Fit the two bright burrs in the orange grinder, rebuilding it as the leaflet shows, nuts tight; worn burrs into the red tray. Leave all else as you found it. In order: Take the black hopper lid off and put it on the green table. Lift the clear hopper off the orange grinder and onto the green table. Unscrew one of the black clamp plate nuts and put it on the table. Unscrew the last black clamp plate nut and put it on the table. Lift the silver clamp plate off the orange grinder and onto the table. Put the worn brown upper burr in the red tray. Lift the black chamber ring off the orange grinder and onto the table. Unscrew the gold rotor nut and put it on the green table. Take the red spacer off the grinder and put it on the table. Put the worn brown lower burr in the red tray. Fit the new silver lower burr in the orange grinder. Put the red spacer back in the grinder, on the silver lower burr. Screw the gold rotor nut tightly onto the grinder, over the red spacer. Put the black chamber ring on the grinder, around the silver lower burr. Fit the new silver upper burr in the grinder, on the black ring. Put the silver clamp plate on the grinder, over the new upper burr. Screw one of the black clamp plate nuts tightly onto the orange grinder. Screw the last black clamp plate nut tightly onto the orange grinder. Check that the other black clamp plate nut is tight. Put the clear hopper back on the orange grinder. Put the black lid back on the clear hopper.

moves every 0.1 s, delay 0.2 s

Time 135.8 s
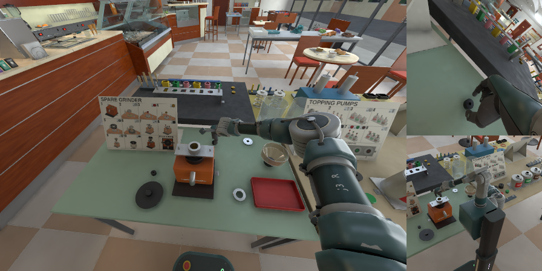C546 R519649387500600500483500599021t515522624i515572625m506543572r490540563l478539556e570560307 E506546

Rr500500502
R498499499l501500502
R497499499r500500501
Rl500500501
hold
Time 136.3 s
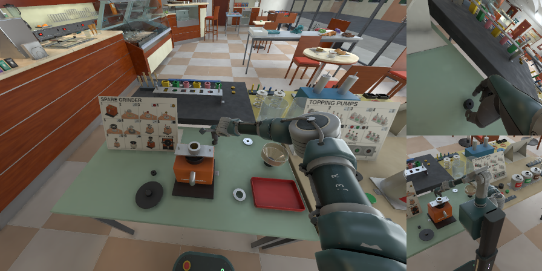C546 R518649387500600500483500599021t515522624i515572625m506543574r490540566l479539559e570560307 E506546

hold
Rt500499500i500502500m500500501
Rt500492502i501510502m499501512
Rt500480502i504521502m498511533
Rt500471500i504527499m498540547
Rt501474497i506522497m500561538
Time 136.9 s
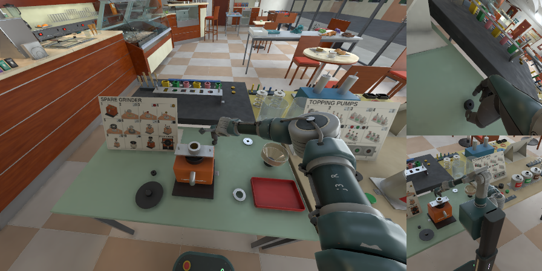C546 R518649387500600500483500599028t514517625i516579627m506543580r490540566l479539559e570560307 E506546

Ri505513497m502550519
Rm502529503
hold
Ri501501500m500504500
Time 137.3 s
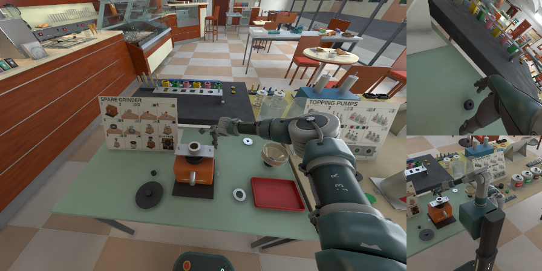C546 R518649387500600500483500599096t515489623i522605625m506601626r490540566l479539559e570560307 E506546

hold
hold
R499498498t500502501i500499501m500499500
R497490495t500512502i500493501m500494500
R495480491500501500500t500517502i500488501m500488500
